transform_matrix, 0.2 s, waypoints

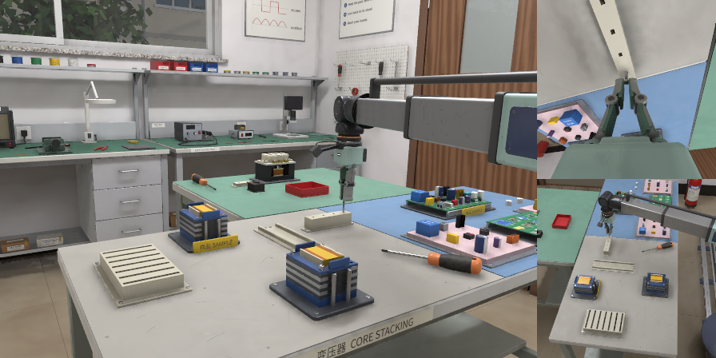R 887 -280 82, 0 0 -100, 96 -26 0, 7. Base. Camera 25 510 343, 83 -52 -19, -53 -85 2
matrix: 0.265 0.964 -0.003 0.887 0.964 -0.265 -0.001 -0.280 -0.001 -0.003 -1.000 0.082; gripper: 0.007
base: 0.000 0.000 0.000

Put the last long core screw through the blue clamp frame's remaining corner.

matrix: 0.260 0.965 -0.003 0.885 0.965 -0.260 -0.001 -0.277 -0.001 -0.003 -1.000 0.108; gripper: 0.000
